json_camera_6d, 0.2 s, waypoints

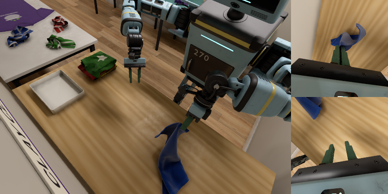R -58 -90 857, 0 96 28, -99 4 -15, 33. L 153 115 612, -38 78 50, 45 -32 83, 3. Base. Camera 844, 10 -62 -78
{"right": {"position": [-0.058, -0.090, 0.857], "rotation": [0.152, 0.273, -0.950, -0.988, 0.040, -0.147], "gripper": 0.033}, "left": {"position": [0.153, 0.115, 0.612], "rotation": [-0.812, -0.539, 0.225, 0.446, -0.323, 0.835], "gripper": 0.003}, "base": [0.000, 0.000, 0.000]}

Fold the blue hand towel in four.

{"right": {"position": [-0.058, -0.090, 0.857], "rotation": [0.152, 0.273, -0.950, -0.988, 0.040, -0.147], "gripper": 0.033}, "left": {"position": [0.153, 0.115, 0.612], "rotation": [-0.812, -0.539, 0.226, 0.447, -0.323, 0.834], "gripper": 0.005}, "base": [0.000, 0.000, 0.000]}
